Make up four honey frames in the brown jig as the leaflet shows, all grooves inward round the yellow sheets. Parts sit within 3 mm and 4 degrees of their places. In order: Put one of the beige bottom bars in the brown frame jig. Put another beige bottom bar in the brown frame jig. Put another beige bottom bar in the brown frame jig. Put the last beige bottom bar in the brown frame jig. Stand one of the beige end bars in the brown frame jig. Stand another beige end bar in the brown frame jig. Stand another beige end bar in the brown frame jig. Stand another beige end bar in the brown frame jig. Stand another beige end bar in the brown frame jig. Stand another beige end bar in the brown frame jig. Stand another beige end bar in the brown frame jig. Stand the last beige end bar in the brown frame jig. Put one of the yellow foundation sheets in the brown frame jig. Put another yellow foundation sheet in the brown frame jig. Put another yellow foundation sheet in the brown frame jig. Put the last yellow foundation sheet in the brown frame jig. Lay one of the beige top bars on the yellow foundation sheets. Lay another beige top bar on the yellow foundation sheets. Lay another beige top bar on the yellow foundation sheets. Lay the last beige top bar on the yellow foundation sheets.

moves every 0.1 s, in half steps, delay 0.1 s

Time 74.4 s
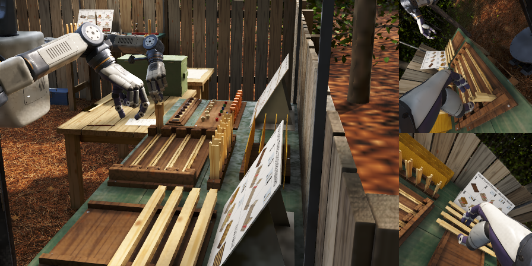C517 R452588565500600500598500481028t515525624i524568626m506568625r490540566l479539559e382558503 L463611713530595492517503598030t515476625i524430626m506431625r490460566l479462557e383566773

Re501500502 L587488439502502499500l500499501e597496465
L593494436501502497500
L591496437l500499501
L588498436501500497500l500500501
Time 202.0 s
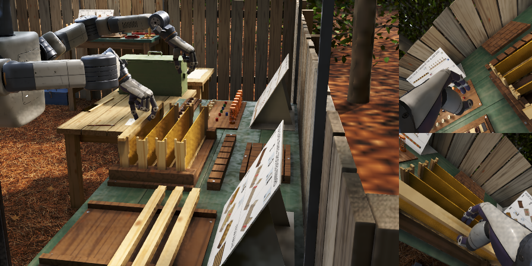C517 R451614661502600501599498483035t515522624i524572626m506572625r490540565l479538558e431561581 L486591739500600500402500519021t515471625i524435625m507435625r490460565l479461560e385552771

R516466437
R521478409l500501501e491492407
R526490393e484502390
R527496385
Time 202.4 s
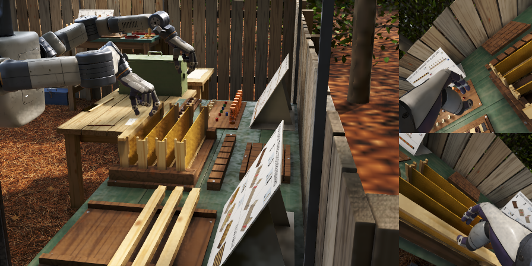C517 R455609644502600501599498483035t515522624i524572626m506572625r490540565l479539559e429559564 L486591739500600500402500519021t515471625i524435625m507435625r490460565l479461560e385552771

R527498385
R526496388
R528496387
R526496388
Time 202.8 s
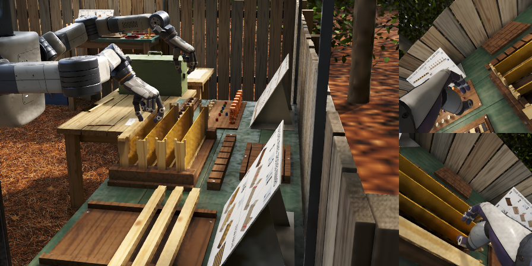C517 R460609624502600501599498483035t515522624i524572626m506572625r490540565l479539559e421559542 L486591739500600500402500519021t515471625i524435625m507435625r490460565l479461560e385552771

R527498385498502501500
R527498385
R526502388
R526506388
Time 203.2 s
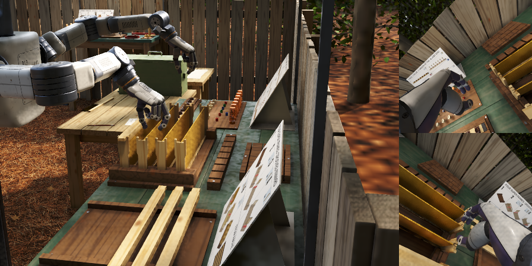C517 R465608601502600501598499482035t515522624i524572626m506572625r490540566l479539559e409560524 L486591739500600500402500519021t515471625i524435625m507435625r490460565l479461560e384552771

R526512388
R526516388
R527522390
R525528391
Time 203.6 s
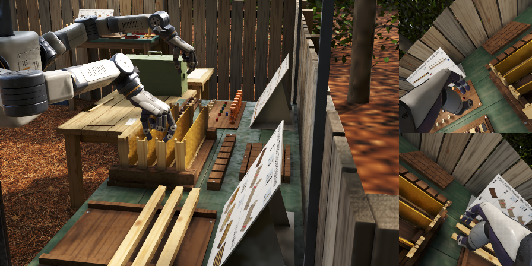C517 R471611578501600501598499482035t515522624i524572626m506572625r490540565l479539559e396563512 L486591739500600500402500519021t515471625i524435625m507435625r490460565l479461560e384552771

R524534394498500501500
R526538393
R525542395
R523546396
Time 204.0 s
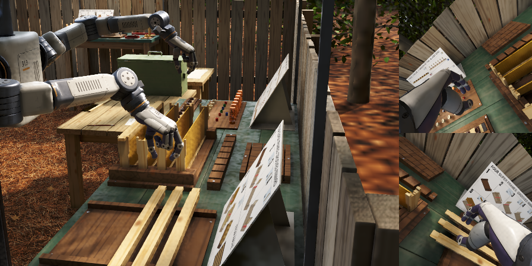C517 R476618556501600500598499483035t515522624i524572626m506572625r490540566l479539559e386567506 L486591739500600500402500519021t515471625i524435625m507435625r490460565l479461560e384552771

R523548399
R524550398500502500500
R523550396
R524550398e491506496
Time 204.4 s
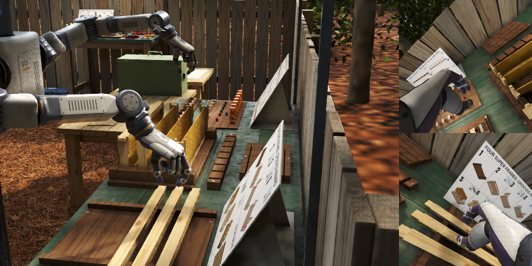C517 R481628535500600500598500482035t515522624i524572626m506572625r490540566l479539559e382570503 L486591739500600500402500519021t515471625i524435625m507435625r490460565l479461560e384552771

R522546406
R519540417
R516530437
R510522456
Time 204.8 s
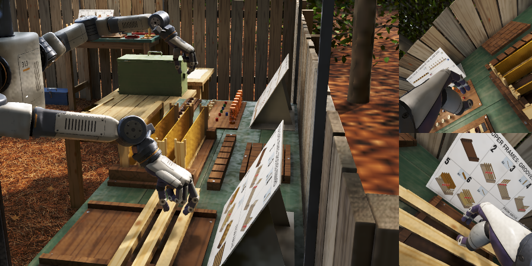C517 R485638516500600501598500482035t515522624i524572626m506572625r490540566l479539559e382572503 L486591739500600500402500519021t515471625i524435625m507435625r490460565l479461560e385552771

R505512477
R501504490
hold
R500500500
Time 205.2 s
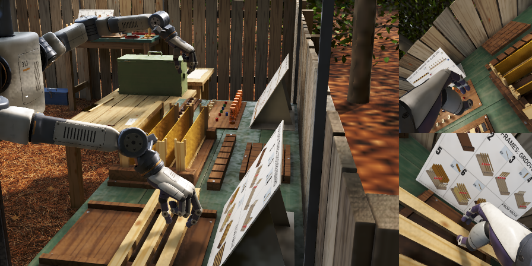C517 R486639512500600500598500482035t515522624i524572626m506572625r490540566l479539559e382573504 L486591739500600500402500519021t515471625i524435625m507435625r490460565l479461560e385552771

hold
R500502500
R501510502498500501500
R501518502
R500524500
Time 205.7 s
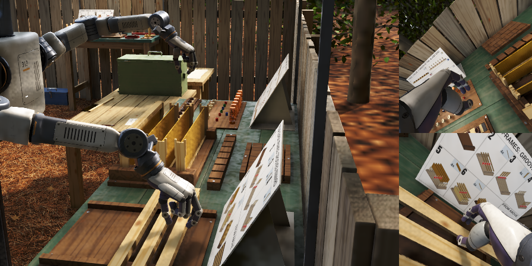C517 R486641513500600500598500482035t515522624i524572626m506572625r490540566l479539559e383573504 L486591739500600500402500519021t515471625i524435625m507435625r490460565l479461560e385552771

R499524498
R500520500
R500514500
hold
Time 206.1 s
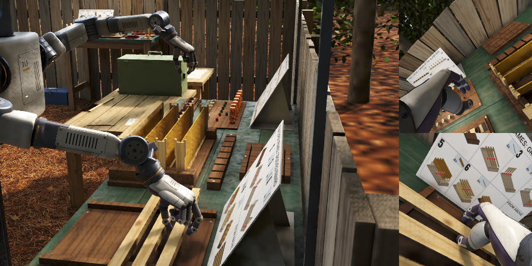C517 R486645512500600500598500482035t515522624i524572626m506572625r490540566l479539559e383575504 L486591739500600501402500519021t515471625i524435625m507435625r490460565l479461560e385552771

hold
hold
Rt500505500i500495500m500495500
R500500500
Rt500505500i500495500m500495500
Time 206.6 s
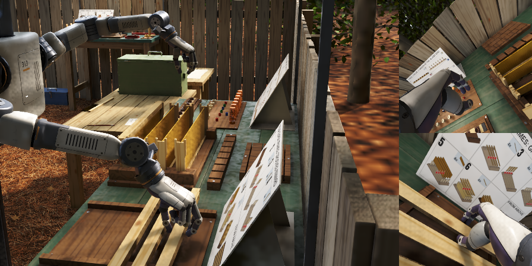C517 R486645512500600500598500482028t515525624i524568626m506568625r490540566l479539559e383575504 L486591739500600500402500519021t515471625i524435625m507435625r490460565l479461560e385552771

Rt500499500i500494500m500495500
Ri500494500m500495500
Rt500502500i500499500m500499500
Rt501512498i500498499m500498499r500501499l500500499
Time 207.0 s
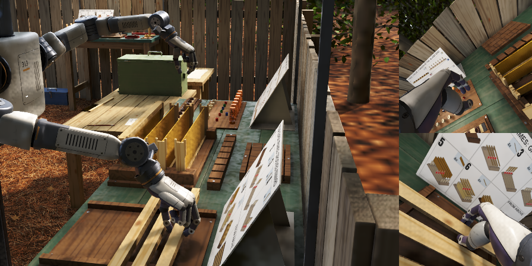C517 R486645512500600500598500482025t515523625i524564626m506564626r490540566l479539559e383575504 L486591739500600500402500519021t515471625i524435625m507435625r490460565l479461560e385552771

Rt502521495i499495498m500496498r500500497l501500497
Rt502524493i499491497m500492496
Rt501521493i498490496m499490495r500500497
Rt501521493i498488496m499488495r500500497l501501498
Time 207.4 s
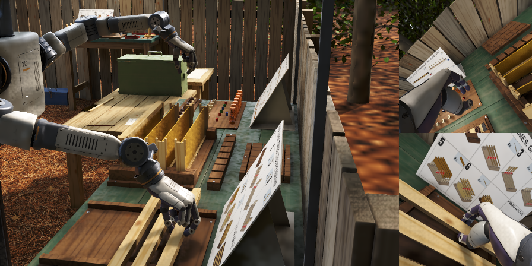C517 R486645512500600500598500482022t516528624i524565625m506565625r490540563l479539556e383575504 L486591739500600500402500519021t515471625i524435625m507435625r490460565l479461560e385552771

Rl501500498
R501492502m500489496r500500497l500500498
R500482504r500500497l500500498
R501460506
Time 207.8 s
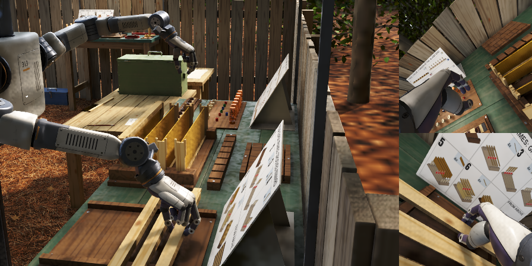C517 R486644513500600500598500482022t515528624i523565625m506565625r491540559l479539554e383574504 L486591739500600501402500519021t515471625i524435625m507435625r490460565l479461560e385552771

R501440511r499501498l500501498
R504416516
R504398520
R504390528r500501499l500501499
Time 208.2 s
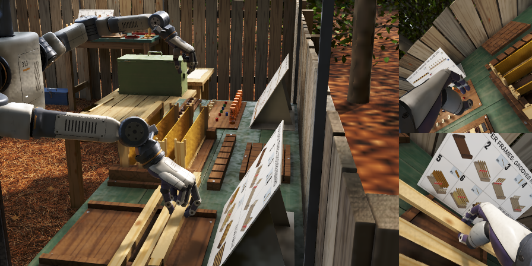C517 R487628515500600499598500482022t515528624i523565625m506565625r490541557l479540552e382570503 L486591739500600501402500519021t515471625i524435625m507435625r490460565l479461560e385552771

R501390536
R497404554
R494418576r500501499l500501499e513468507
R489444597e516472509
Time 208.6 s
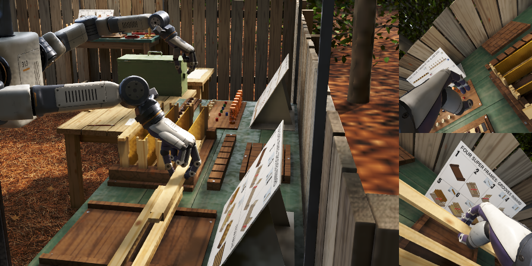C517 R486609526500600500598500482022t515528624i523565625m506565625r490541557l478541551e383564504 L486591739500600501402500519021t515471625i524435625m507435625r490460565l479461560e385552771

R486466608
R483488612
R484494613
R482500614
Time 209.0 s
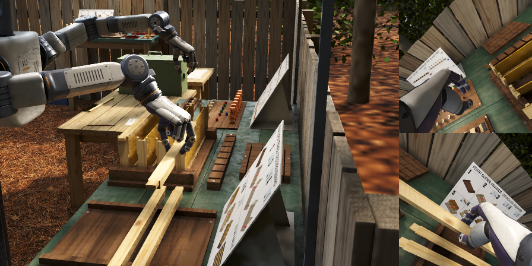C517 R483604549500600499598500482022t515528624i523565625m506565625r490542556l478542551e389561507 L486591739500600501402500519021t515471625i524435625m507435625r490460565l479461560e385551771

R482502614
R482502614e548488533
R482500617e555486543
R481500612e554486546
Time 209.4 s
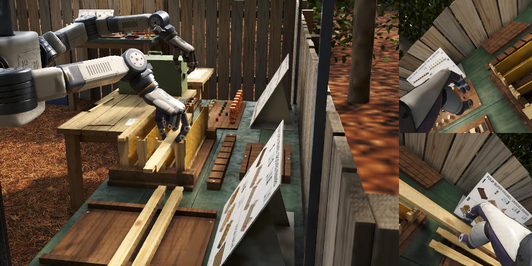C517 R479604572500600499598499481022t515528624i523565625m506565625r490542556l478542551e399559514 L486591739500600501402500519021t515471625i524435625m507435625r490460565l479461560e385552771

R481502615
R482502614
R482502614
R482502614
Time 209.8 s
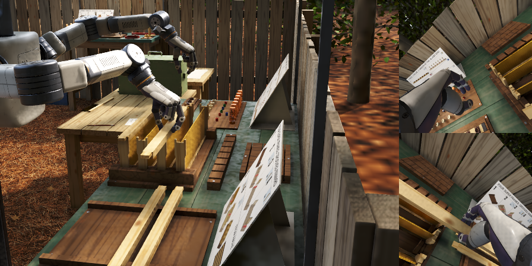C517 R475605595500600499598500481022t515528624i523565625m506565625r490542556l478542551e411557526 L486591739500600501402500519021t515471625i524435625m507435625r490460565l479461560e385552771

R482500614
R482502614
R482502614
R482504614
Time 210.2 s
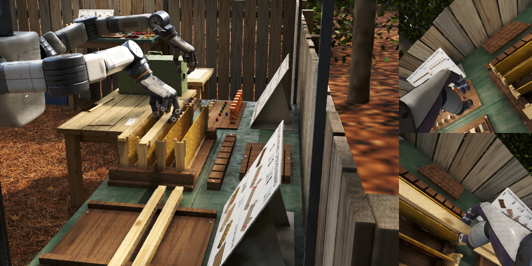C517 R471605619500600499598500482022t515528624i523565625m506565625r490542556l478542551e422556543 L486591739500600501402500519021t515471625i524435625m507435625r490460565l479461560e385552771

R482504614498500501500
R483506616
R485506615497500499500
R485508606497498499500
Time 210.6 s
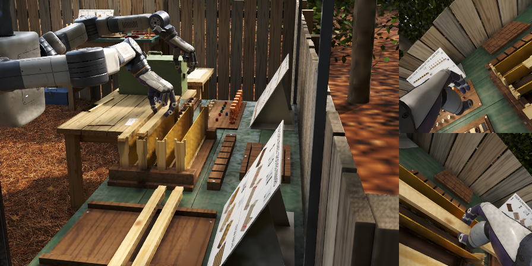C517 R468607645500600498598500482022t515528624i523565625m506565625r490542556l478542551e429555565 L486591739500600501402500519021t515471625i524435625m507435625r490460565l479461560e385552771

R487506594
R491504571
R493502549500500500500
R495502528
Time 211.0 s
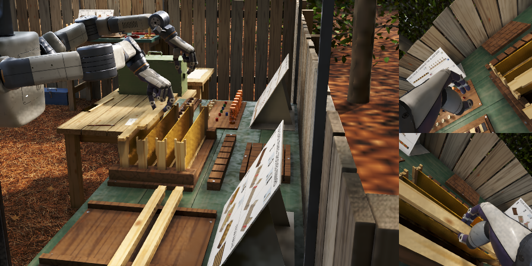C517 R466608658500600497598500482022t515528624i523565625m506565625r490542556l478542551e430556581 L486591739500600501402500519021t515471625i524435625m507435625r490460565l479461560e385552771

hold
hold
hold
R500498500
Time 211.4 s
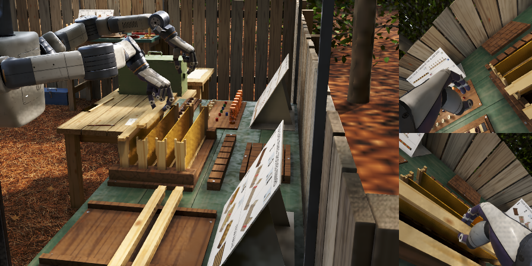C517 R465608659500600497598500482022t515528624i523565625m506565625r490542556l478542551e430556582 L486591739500600501402500519021t515471625i524435625m507435625r490460565l479461560e385552771

hold
R501498502
hold
hold
Rt503522493i499489497r500501500
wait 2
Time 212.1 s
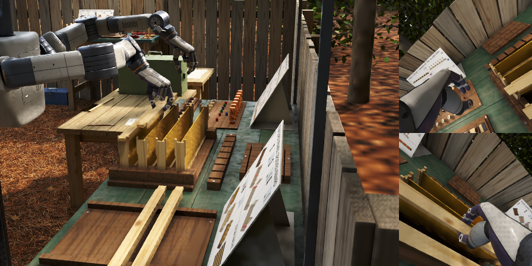C517 R466608659500600497598500482022t516528624i524565625m506565625r490543556l478542551e430555582 L486591739500600500402500519021t515471625i524435625m507435625r490460565l479461560e385552771

Rt502522493l501499502
hold
Rl501499502
Rl501498501
hold
Rl501498501
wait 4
R499508494
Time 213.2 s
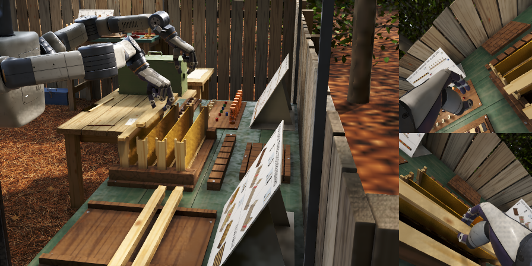C517 R466608659500600497598500482022t516528624i524565625m506565625r490543556l479539553e430556582 L486591739500600500402500519021t515471625i524435625m507435625r490460565l479461560e385552771

R497516490497500499500
R498522492
R500524500
R500522504503500501500
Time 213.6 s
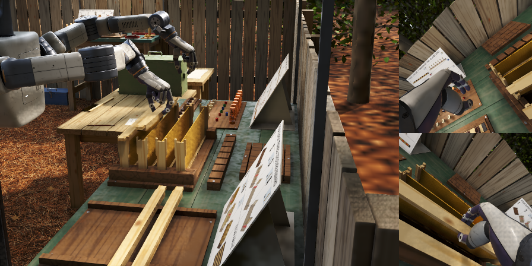C517 R465612658500600496598499482022t516528624i524565625m506565625r490543556l479539553e430557581 L486591739500600501402500519021t515471625i524435625m507435625r490460565l479461560e385552771

R501516506504500500500
R501514502506500499500
R499516498
R498518496
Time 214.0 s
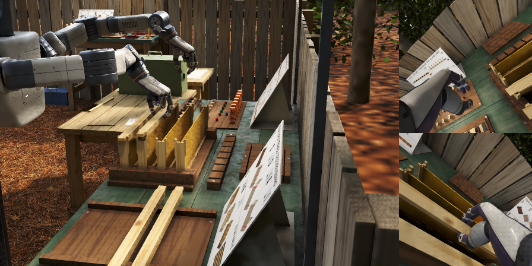C517 R465615658500600499598499482022t516528624i524565625m506565625r490543556l479539553e431560581 L486591739500600500402500519021t515471625i524435625m507435625r490460565l479461560e385552771

R500516500
R500512500
hold
hold
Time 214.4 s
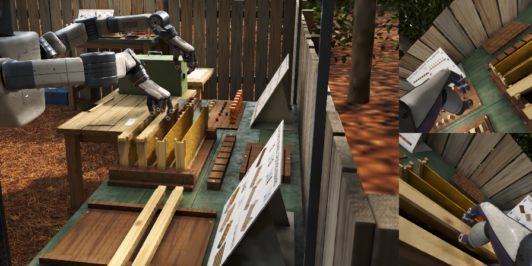C517 R465618658500600499598499482022t516528624i524565625m506565625r490543556l479539553e431561580 L486591739500600500402500519021t515471625i524435625m507435625r490460565l479461560e385552771

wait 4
R500500500
hold
hold
R500502500t501511497i499494498m500494498
Rt501500500i500499500m500499500
Rt500498500i500502500m500502500
R500500500t500496500i500505500m500504500
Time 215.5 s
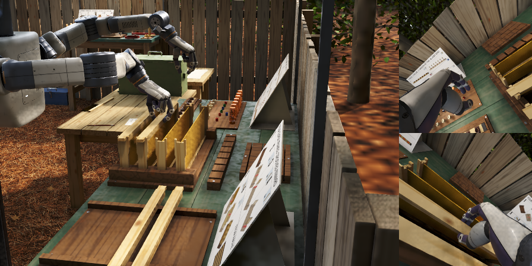C517 R465618658500600499598499482025t516526625i524566625m507565625r490543556l479539553e431561580 L486591739500600500402500519021t515471625i524435625m507435625r490460565l479461560e385552771

R500488500t500496500i500506500m500506500r500499502l500500502
R500476496t499496500i500505500m500505500r500498504l500500503
R501464477t499498500i500502500r500499503
R502462449r500499506
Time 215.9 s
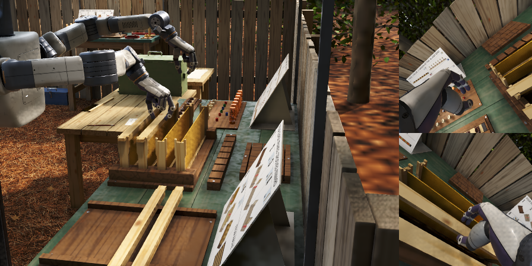C517 R465614657500600499598499482035t515522624i524571625m507571625r490541560l479539556e430559579 L486591739500600500402500519021t515471625i524435625m507435625r490460565l479461560e385552771

R507470417l500500502
R508484393r500499505
R508494384l500500502e477504387
R505496383
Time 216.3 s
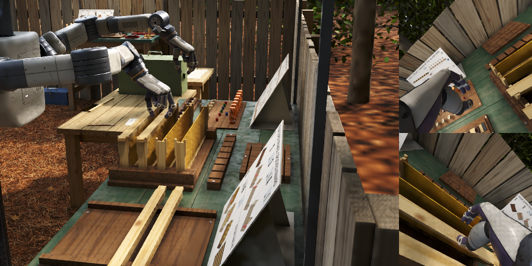C517 R467609634501600499598499482035t515522624i524571625m507572625r490540565l479539558e428556560 L486591739500600500402500519021t515471625i524435625m507435625r490460565l479461560e385552771

R505498383l500500501
R507496383500500500500l500501501
R508496384
R507498383
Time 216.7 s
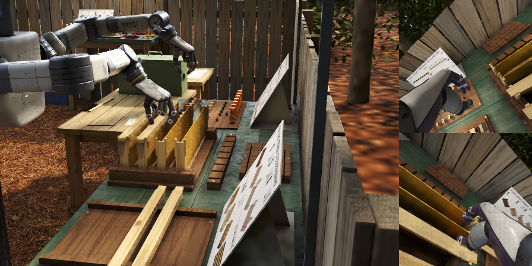C517 R468609613501600500598499482035t515522624i524571625m507572625r490540566l478539559e419557538 L486591739500600500402500519021t515471625i524435625m507435625r490460565l479461560e384552771

R507502383
R507506383
R508510384
R506516385
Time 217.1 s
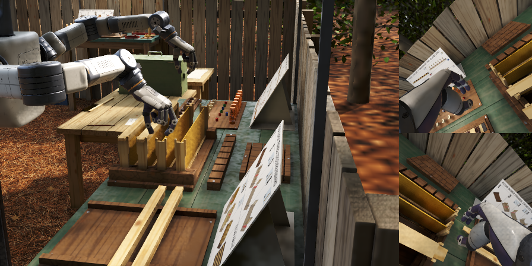C517 R470610587501600500598499482035t515522624i524571625m507572625r490540566l478539559e405559520 L486591739500600500402500519021t515471625i524435625m507435625r490460565l479461560e384552771

R506522385
R507528387
R507534387
R507540391
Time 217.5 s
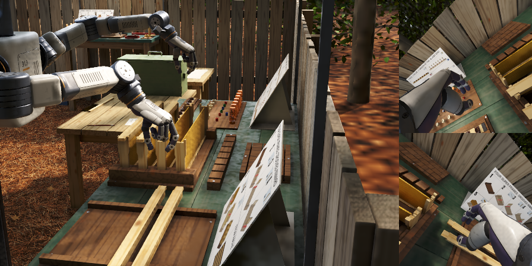C517 R471615566500600500598500482035t515522624i524571625m507572625r490540566l478539559e391563508 L486591739500600500402500519021t515471625i524435625m507435625r490460565l479461560e384552771

R507544391
R505548395e445510475
R505550395
R506552394502502499500
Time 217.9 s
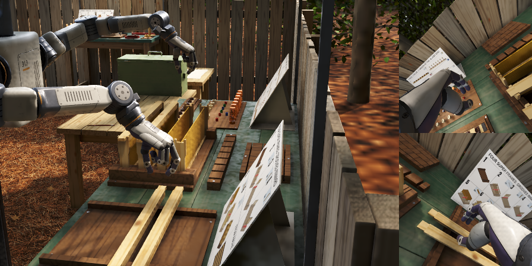C517 R473626542500600500598500482035t515522624i524571625m507572625r490540566l478539559e380566502 L486591739500600500402500519021t515471625i524435625m507435625r490460565l479461560e385552771

R507554396
R506552399500500500500
R505548409
R504540423
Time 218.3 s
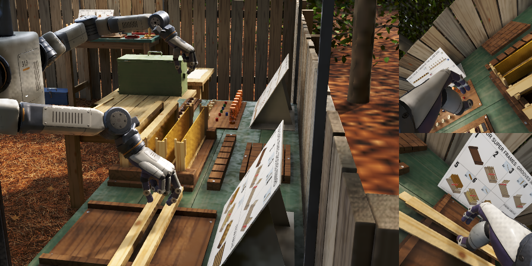C517 R474635524500600500598500482035t515522624i524571625m507572625r490540566l478539559e374569500 L486591739500600500402500519021t515471625i524435625m507435625r490460565l479461560e385552771

R503530444
R502518465
R500508484
hold
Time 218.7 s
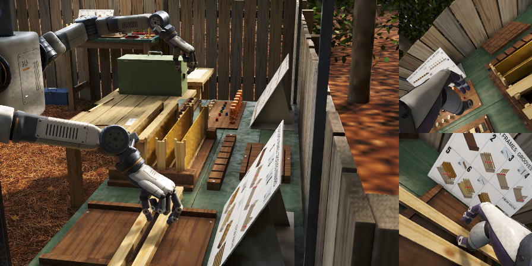C517 R474640516500600500598500482035t515522624i524571625m507572625r490540566l478539559e372570500 L486591739500600500402500519021t515471625i524435625m507435625r490460565l479461560e385552771

R500500500
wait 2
R500506500
R500514500500502500500
R500522500
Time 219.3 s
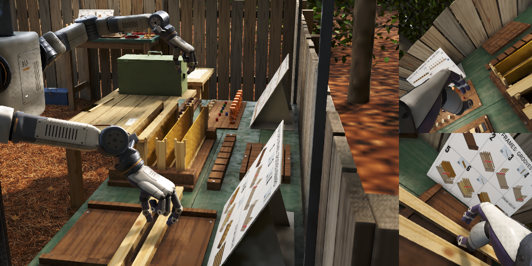C517 R474640515500600500598500482035t515522624i524571625m507572625r490540566l478539559e373571500 L486591739500600500402500519021t515471625i524435625m507435625r490460565l479461560e385552771

R500524500
R500520500
R500514500
hold
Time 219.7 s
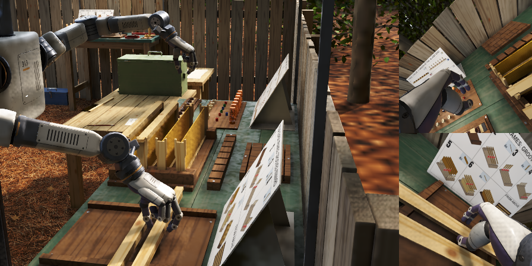C517 R474645516500600500598500481035t515522624i524571625m507572625r490540566l478539559e373572500 L486591739500600501402500519021t515471625i524435625m507435625r490460565l479461560e385552771

hold
hold
Rt500505500i500495500m500495500
hold
Rt500505500i500495500m500495500
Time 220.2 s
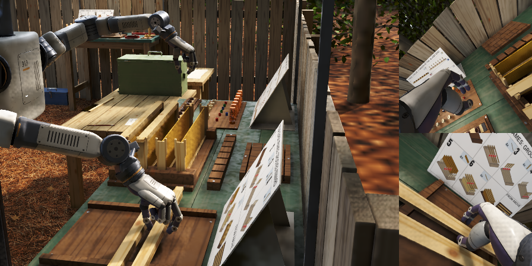C517 R474645516500600500598500481031t515524625i524569625m507569625r490540566l478539559e373572500 L486591739500600500402500519021t515471625i524435625m507435625r490460565l479461560e385552771

Rt500499500i500495500m500495500
Ri500495500m500495500
Rt500501500i500499500m500499500
Rt501512498i499498499m500499499
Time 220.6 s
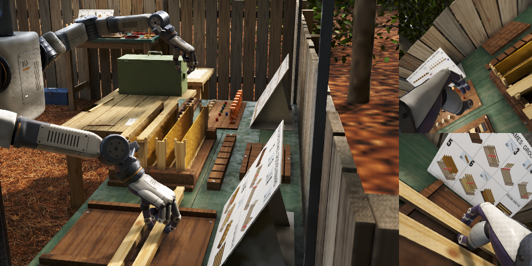C517 R474645515500600500598500481026t515523625i524564626m507564626r490540566l478539559e373572500 L486591739500600500402500519021t515471625i524435625m507435625r490460565l479461560e385552771

Rt502521495i499495498m499496498r500500497l500500497
Rt502524493i499491497m499490496l501500497
Rt502520493i499489496m499489495
Rt502520493i498488496m500488495r500500497l501501498
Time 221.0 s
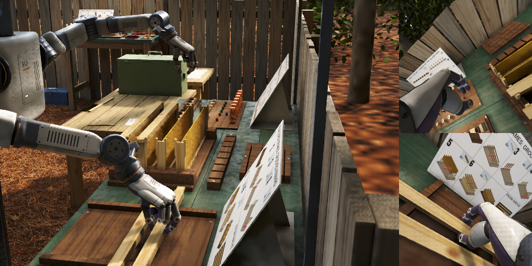C517 R474645515500600500598500481022t515528624i524565625m506565625r491540563l479539557e373572500 L486591739500600500402500519021t515471625i524435625m507435625r490460565l479461560e385552771

Ri498488497l501501498
R499492503t502521493i498489497r500500497l500500498
R500480504m499489496r500500497l500500498
R501460506
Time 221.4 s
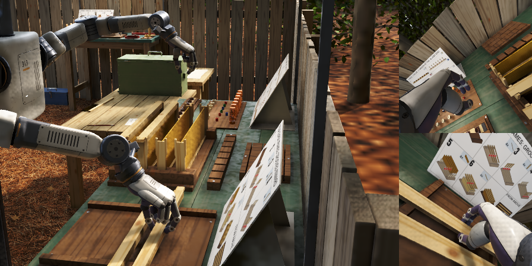C517 R474644516500600500598500481022t515528624i524564625m507565625r491540560l479540554e373572500 L486591739500600501402500519021t515471625i524435625m507435625r490460565l479461560e385552771

R501438511r499501497l500501498
R504412516
R504394520e496468497
R504386528r500501499l500501499e500466500 Le498502501
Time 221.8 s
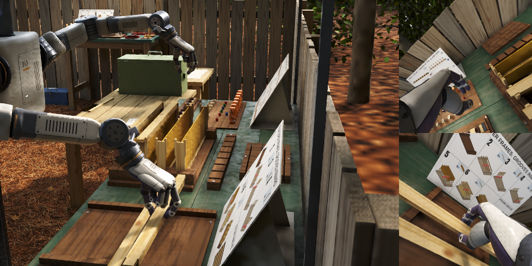C517 R475630518501600500598500481022t515528624i523564625m506564625r490541557l478541552e372568499 L486591739500600501402500519021t515471625i524435625m507435625r490460565l479461560e385551771

R503390539e508470502
R505404559e520478507
R506422583r500502499l500500499e532474512
R507448601
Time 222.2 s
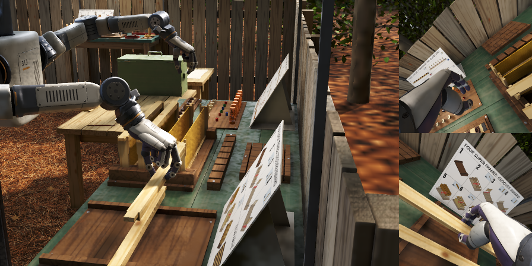C517 R476609528501600500598499481022t515528624i523564625m506564625r490542556l478542551e375562501 L486591739500600501402500519021t515471625i524435625m507435625r490460565l479461560e385552771

R506470613
R505486618
R505496618
R505500618
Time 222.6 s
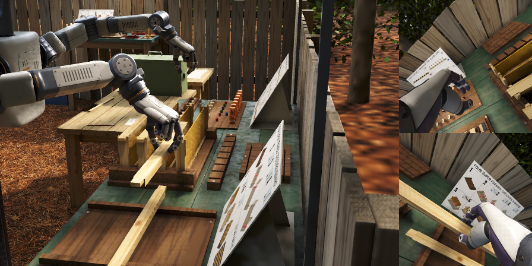C517 R476604550500600500598500481022t515528624i523564625m506564625r490543556l478542551e386559506 L486591739500600501402500519021t515471625i524435625m507435625r490460565l479461560e385552771

R505502618e570486546
R506502620e572482552
R506502620
R504500621
